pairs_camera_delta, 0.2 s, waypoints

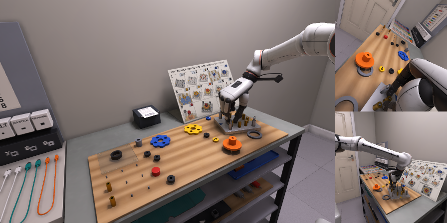R 296 41 808, 4 91 41, -96 15 -23, 3, tips 21 48 176, 23 81 178, 9 64 89, -15 61 79, -31 60 72. Base. Camera 1257, -8 -91 -42

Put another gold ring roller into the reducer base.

position x=-14 y=-34 z=-24 grip=+9 thumb thumb_x=+0 thumb_y=-6 thumb_z=+0 index index_x=-1 index_y=+9 index_z=+0 middle middle_x=+0 middle_y=-1 middle_z=+5 ring ring_x=+0 ring_y=-1 ring_z=+4 little little_x=+0 little_y=-3 little_z=+3 | base forward=+0 left=+0 turn_left=+0.0
